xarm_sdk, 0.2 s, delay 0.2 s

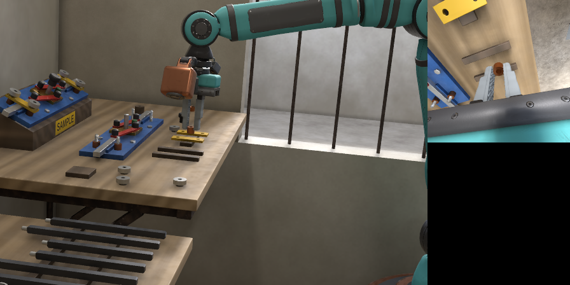R 707 272 75, 0 9 -100, -100 2 0, 17. Camera 250 1839 447, 24 -94 -24, -96 -26 7
arm.set_servo_cartesian([707.3, 272.4, 75.3, 180.0, 5.0, -91.2])
arm.set_gripper_position(129)

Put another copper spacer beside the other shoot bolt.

arm.set_servo_cartesian([791.9, 189.6, 89.5, 180.0, 5.1, -122.4])
arm.set_gripper_position(0)
